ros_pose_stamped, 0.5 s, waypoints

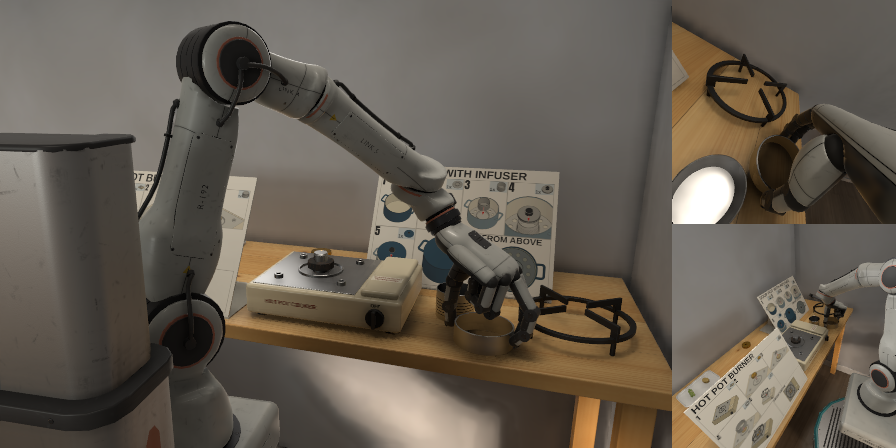R 382 -434 34, 0 0 -100, -37 -93 -1, 101, tips 21 3 177, 34 126 178, 9 126 178, -14 60 80, -31 59 72. Base. Camera -534 -368 451, 94 22 -25, 22 -97 0
pose: {position: {x: 0.3823, y: -0.4338, z: 0.0339}, orientation: {x: -0.982, y: 0.188, z: -0.001, w: 0.002}}
gripper: {position: 0.1012}
thumb: {thumb_x: 0.0213, thumb_y: 0.0034, thumb_z: 0.1765}
index: {index_x: 0.0340, index_y: 0.1260, index_z: 0.1778}
middle: {middle_x: 0.0090, middle_y: 0.1259, middle_z: 0.1777}
ring: {ring_x: -0.0140, ring_y: 0.0602, ring_z: 0.0795}
little: {little_x: -0.0309, little_y: 0.0592, little_z: 0.0721}
base: {forward: 0.0000, left: 0.0000, turn_left: 0.000}

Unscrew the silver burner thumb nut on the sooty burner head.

pose: {position: {x: 0.3835, y: -0.4275, z: 0.0667}, orientation: {x: -0.982, y: 0.188, z: -0.002, w: 0.002}}
gripper: {position: 0.1193}
thumb: {thumb_x: 0.0212, thumb_y: -0.0013, thumb_z: 0.1765}
index: {index_x: 0.0341, index_y: 0.1328, index_z: 0.1779}
middle: {middle_x: 0.0091, middle_y: 0.1325, middle_z: 0.1778}
ring: {ring_x: -0.0139, ring_y: 0.0577, ring_z: 0.0891}
little: {little_x: -0.0303, little_y: 0.0564, little_z: 0.0811}
base: {forward: -0.0001, left: 0.0000, turn_left: 0.000}
